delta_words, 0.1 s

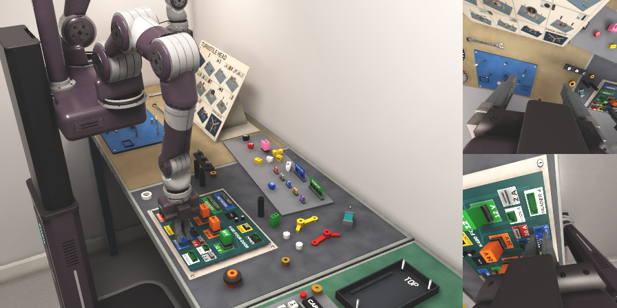R -154 811 1042, 0 100 0, -90 0 -44, 13. L -193 557 1688, 0 100 0, 51 0 -86, 94. Base. Camera 846, -1 48 88, 100 3 0

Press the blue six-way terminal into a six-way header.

R up 2 near 1 tipaway 0 close 13 L right 0 tipaway 0 B500500500
